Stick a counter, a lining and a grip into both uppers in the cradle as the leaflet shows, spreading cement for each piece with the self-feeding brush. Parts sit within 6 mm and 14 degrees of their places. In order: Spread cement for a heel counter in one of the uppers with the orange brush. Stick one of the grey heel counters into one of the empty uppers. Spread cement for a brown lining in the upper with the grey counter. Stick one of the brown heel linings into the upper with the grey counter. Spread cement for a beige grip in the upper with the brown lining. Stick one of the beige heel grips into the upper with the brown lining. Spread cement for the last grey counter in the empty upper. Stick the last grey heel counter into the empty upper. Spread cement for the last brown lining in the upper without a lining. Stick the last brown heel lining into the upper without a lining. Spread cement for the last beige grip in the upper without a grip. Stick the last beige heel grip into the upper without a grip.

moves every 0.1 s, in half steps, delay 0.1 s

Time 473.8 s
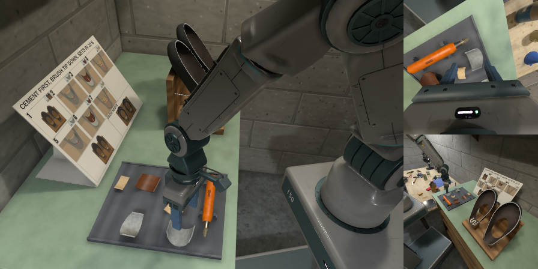C542 R492645339499599490458490410064e539516324

R488506485514472500500
R493502493508484498500
R496502495504492500500
hold
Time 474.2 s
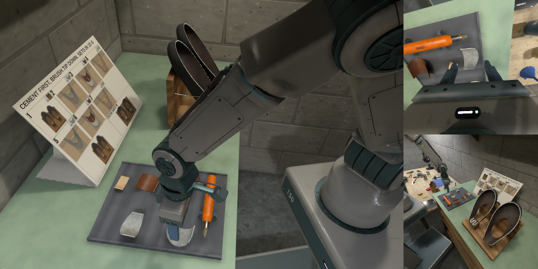C542 R490646335500600500477500403064e539518316

R501500498500500500500
hold
R500500500
hold
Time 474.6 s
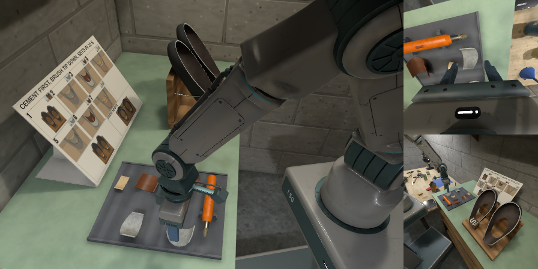C542 R490646335500600500478500403064e539519315

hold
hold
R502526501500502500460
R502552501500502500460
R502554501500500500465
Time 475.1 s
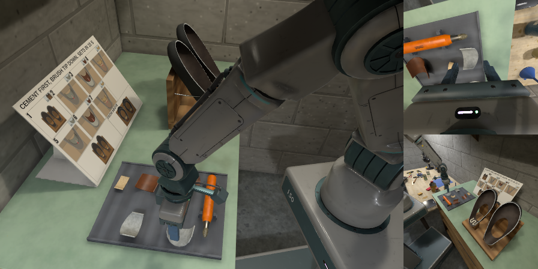C542 R490648335500600500477500403044e538520315

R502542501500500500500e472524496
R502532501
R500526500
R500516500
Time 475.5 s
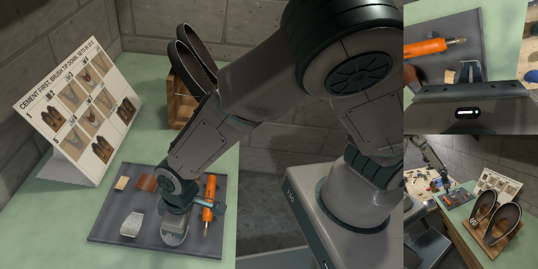C542 R490659335500600500477500403007e530526315

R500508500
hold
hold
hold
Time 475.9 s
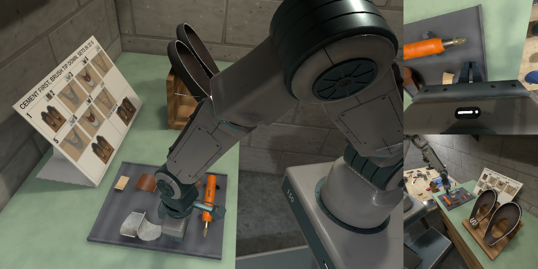C542 R490661335500600500477500403007e529527315

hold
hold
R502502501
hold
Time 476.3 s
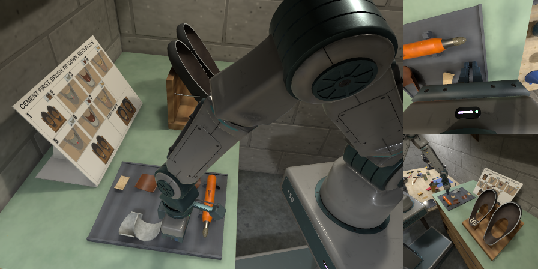C542 R490660335500600500477500403007e529527315

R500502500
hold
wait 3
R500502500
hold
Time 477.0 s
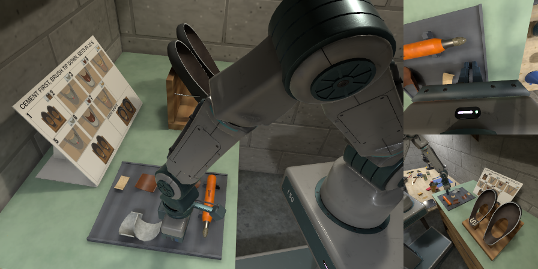C542 R490661335500600500477500403007e529527316

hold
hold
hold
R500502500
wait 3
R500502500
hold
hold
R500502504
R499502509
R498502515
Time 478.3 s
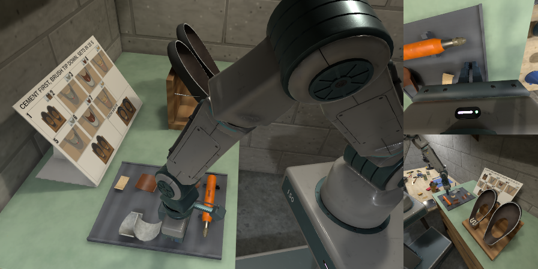C542 R490661335500600500477500403008e528527316

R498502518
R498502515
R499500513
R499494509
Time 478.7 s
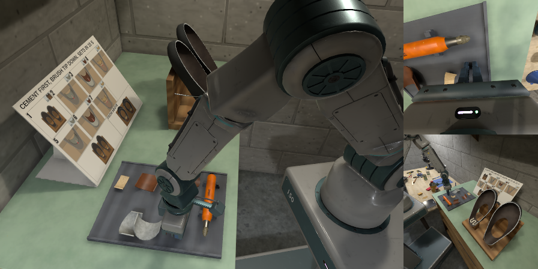C542 R489661338500600500477500403008e527527318

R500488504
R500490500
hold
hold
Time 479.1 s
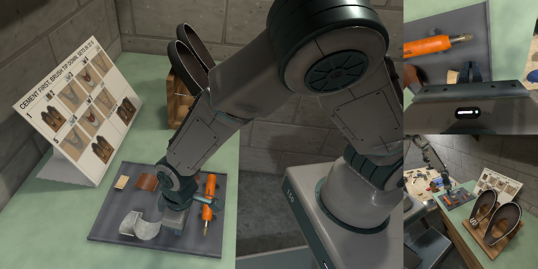C542 R489660339500600500477500403007e528526318

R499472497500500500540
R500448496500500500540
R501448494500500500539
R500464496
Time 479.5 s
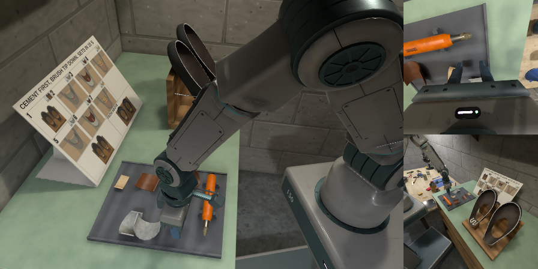C542 R489654338500600500477500403047e532523317

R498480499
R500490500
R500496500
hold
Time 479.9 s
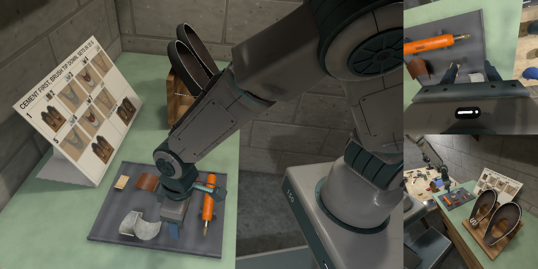C542 R490649338500600500477500403064e536520316

hold
hold
hold
R467508500500496500460
R432514502500492500460
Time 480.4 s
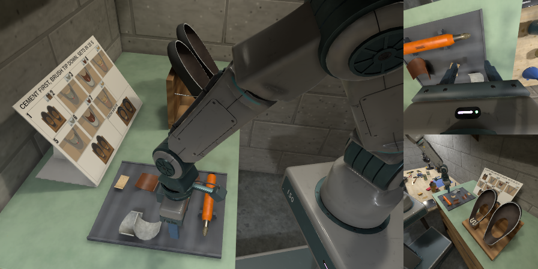C542 R489649338500600500477500403063e536520316

R418520503500488500460
R423520502500488500500e454544495
R445526501500492500500e458542495
R464534501499496502500e467534500
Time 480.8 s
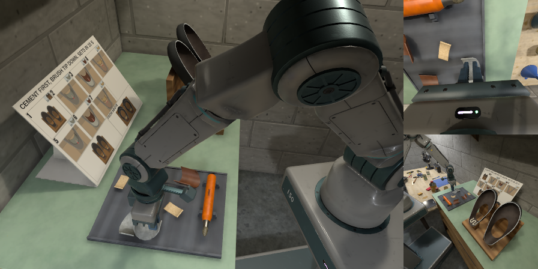C542 R473653338500600500485500401008e527528316

R483534501499498502500
R497526501
R500516500
R500508500
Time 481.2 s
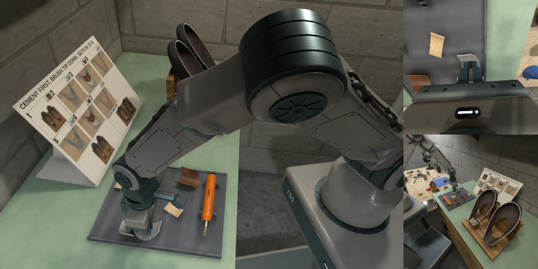C542 R470659338500600500486500401008e521534316

hold
hold
hold
R501500503
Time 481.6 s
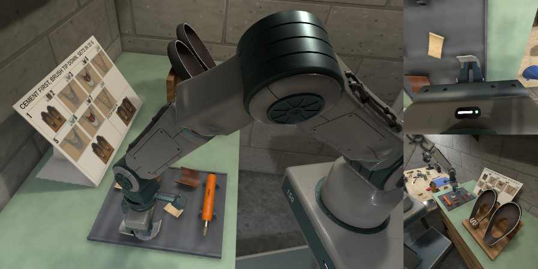C542 R469660338500600500486500401008e521535316

R502500508
R502500515
R502500520
R503500521
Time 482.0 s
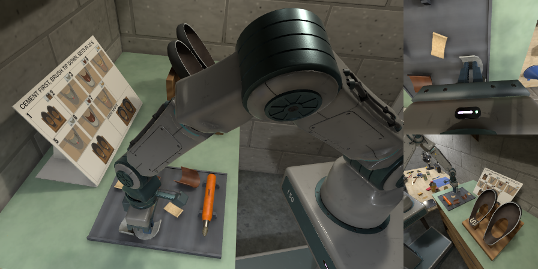C542 R470660341500600500486500401008e521535317

R503500521
R503500521
R502500520
R502500515
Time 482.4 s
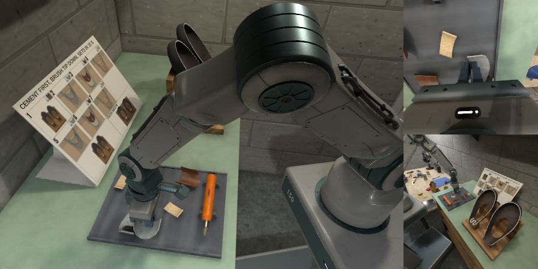C542 R470660345500600500486500401008e520534320

R503498511
R501492506
R501486503
R500490500
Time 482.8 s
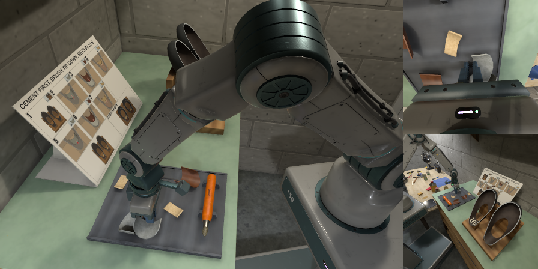C542 R471658347500600500486500401008e520533321

R500496500
hold
hold
R497480498500500500540
R492460497500500500540
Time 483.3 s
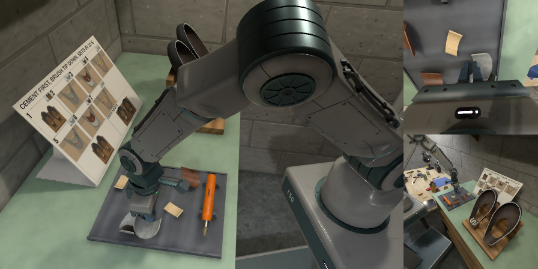C542 R471658347500600500486500401008e520533321

R492456497500500500540
R493468496500500500515
R495480497
R497488501
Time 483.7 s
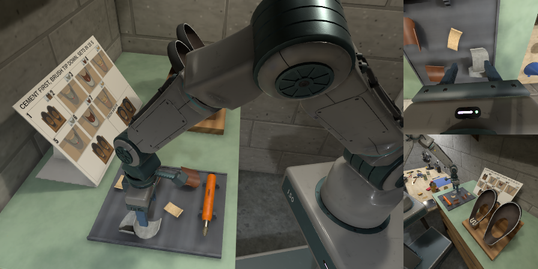C542 R469650346500600500486500401063e525529320

hold
R500500500
hold
hold
hold
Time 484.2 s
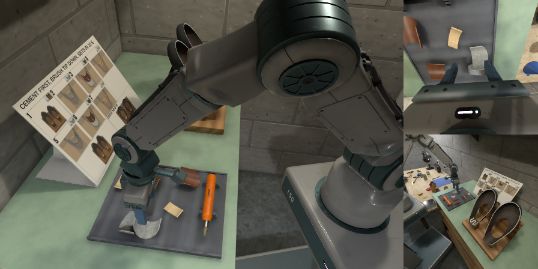C542 R469649346500600500486500401063e525529320

R504512474500496500492
R508526453500492500500
R506536461
R501538487500498500500
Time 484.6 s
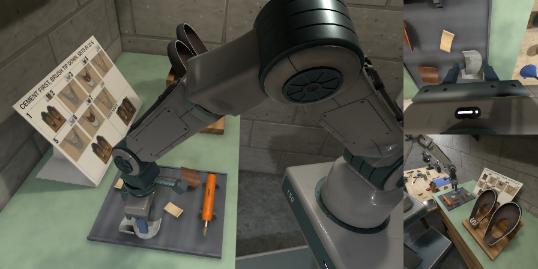C542 R470652340500600500489500401055e525529318

R500534500e483522494
R500526500
R501516498
R500510500
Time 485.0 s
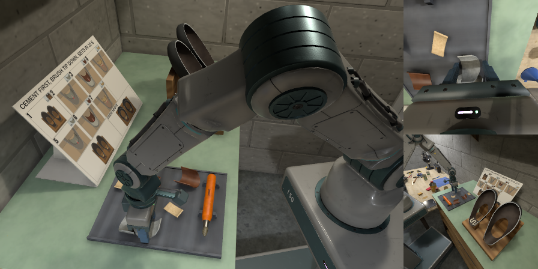C542 R470659339500600500490500401055e521534317

R499504502
hold
hold
R500500500
hold
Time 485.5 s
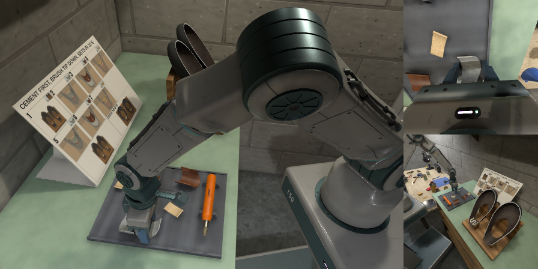C542 R470660339500600500490500401055e521534317

R500502500
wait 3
R500502500
hold
hold
R500502500500500500495
hold
R502500501501500498495
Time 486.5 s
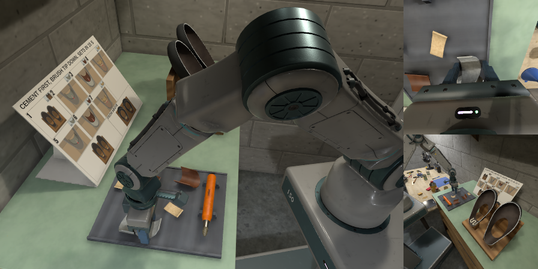C542 R470660339500600500490500401050e520535317

hold
R500500500500500500495
hold
hold
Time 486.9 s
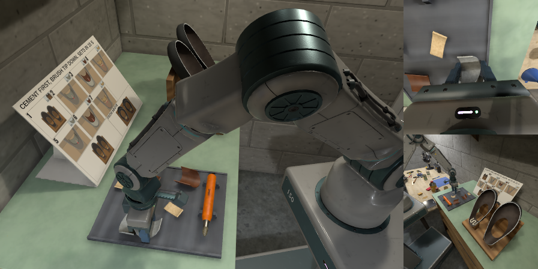C542 R470660339500600500490500401047e521535317

hold
hold
hold
R502454504
R505412510500498500500
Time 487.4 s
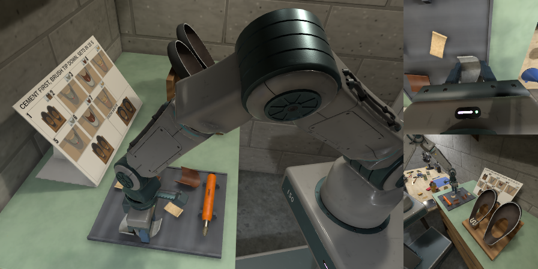C542 R470657340500600500490500401047e522533317

R521410534500486500500
R537438558500474500500
R545458578500468500500
R553468588501464498500
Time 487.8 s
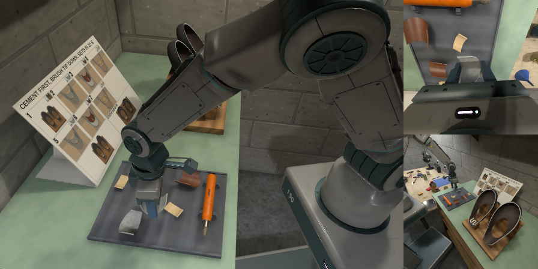C542 R477642351499600500506500400047e532521325

R556474592501464498500
R554476591498464499500e526470556
R554474591498464499500
R556474592500462500500
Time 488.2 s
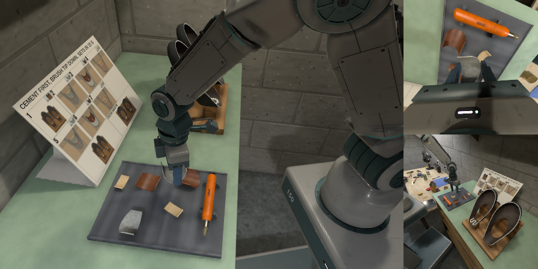C542 R487637368500600499529499404047e536515335

R556474592501462498500
R556474592501464498500
R554476591500464500500
R552478590500462500500
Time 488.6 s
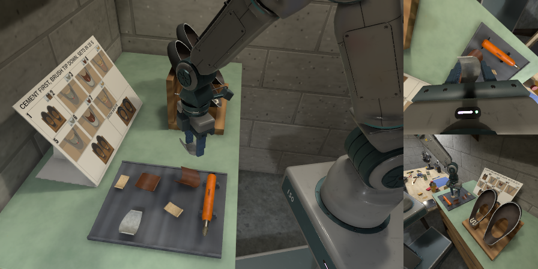C542 R500631390500600500557500418047e545509350

R549480587500462500500
R544480584500462500500
R544484584500464500500
R543486586500466500500
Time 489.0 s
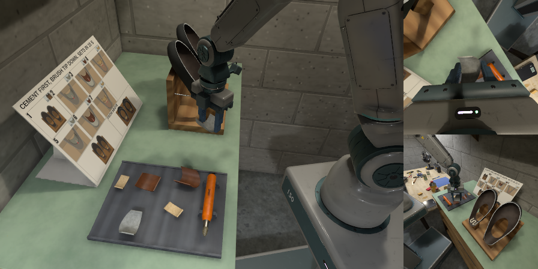C542 R510627409500600500578500437047e550508360

R539490593500468500500e501510540
R538494597500468500500
R534500604500466500500
R527506607500464500500
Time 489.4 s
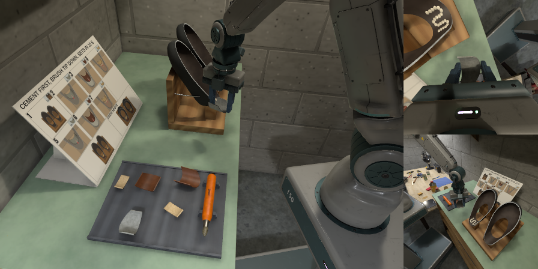C542 R518626426500600500589500455047e550510367

R511516606500464500500
R498520600502464501500
R492520577502472501500
R490516553502480501500
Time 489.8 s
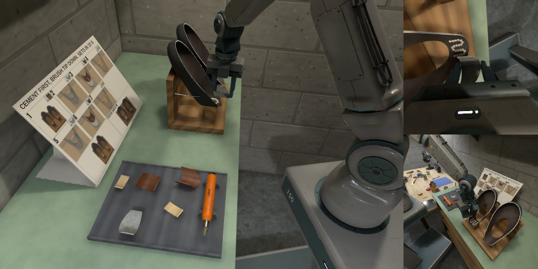C542 R519629450500600500598500481047e547519385

R489510529502488501500
R493504515
R499502506500498500500
R499500502
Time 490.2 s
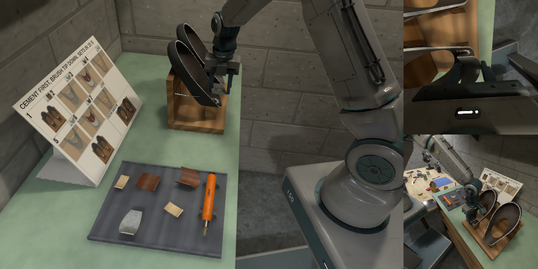C542 R518631454500600500599500487047e546522389

hold
hold
hold
R490514505511498497500
R478528512521496497500
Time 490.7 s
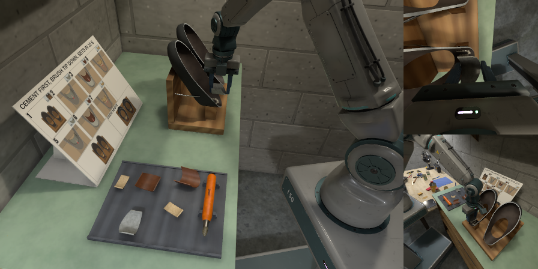C542 R518631454500600500599500487047e545522389

R476536511522496495500
R486534508518496497500
R494530506e475514494
R497526501e483514501
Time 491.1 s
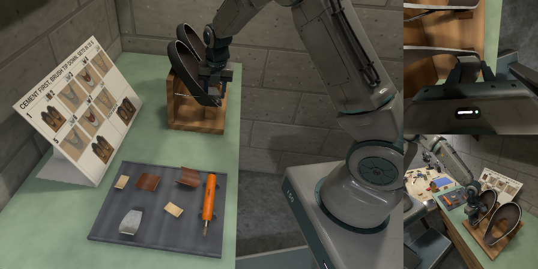C542 R514638457502599515600499490047e538525387

R498522499e490512505
R500516500e496508507
R502510501e497504505
R502506501e498502503
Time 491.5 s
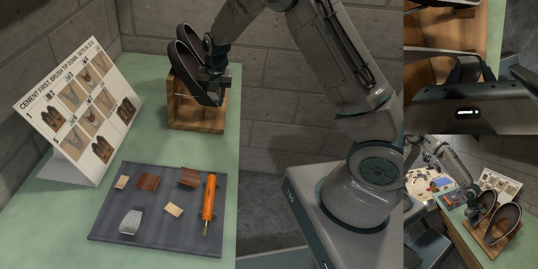C542 R513642457502599515600499490047e537527387

Re499500502
hold
hold
hold
R500500500501500498515
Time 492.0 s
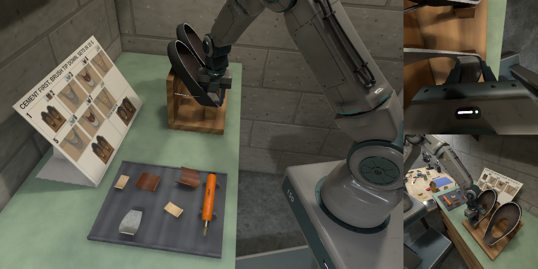C542 R513643457502599515600499490047e537527388

R500500500501500498513
hold
hold
R501484498
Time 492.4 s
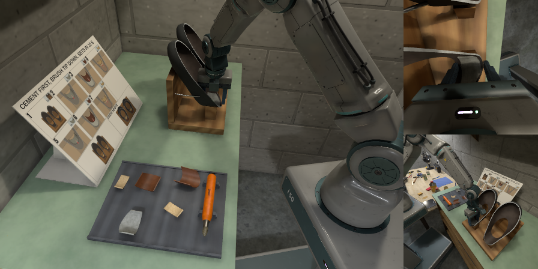C542 R513643457503599516600498490060e536527388

R501458498
R514436485
R534428465
R537436448496514502500
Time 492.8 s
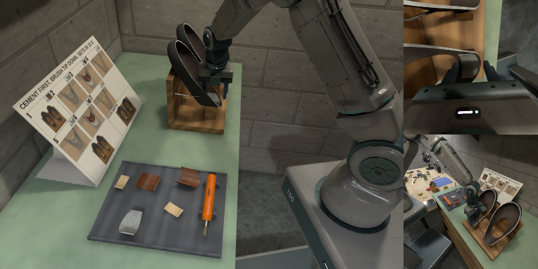C542 R515635456503599516600499490060e539523384

R524452439491538506500
R505470432486558508500
R494480427481570507500
R489482424480574506500
